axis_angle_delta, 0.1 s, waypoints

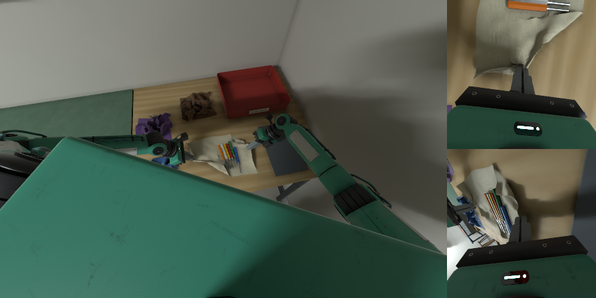R 542 26 26, -33 57 -75, 38 -65 -66, 2. L 403 275 22, 26 -45 -86, -87 -49 -1, 2. Base. Head 18 62. Camera 116 22 780, 44 14 -88, 31 -95 0

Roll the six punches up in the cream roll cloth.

right position: 0.5 -0.7 0.2; rotation: -0.90 -0.31 -0.32 1.6; gripper: 0.1
left position: -0.4 0.7 -0.2; rotation: 0.77 0.63 -0.07 1.9; gripper: 0.1
head: -0.1 0.0
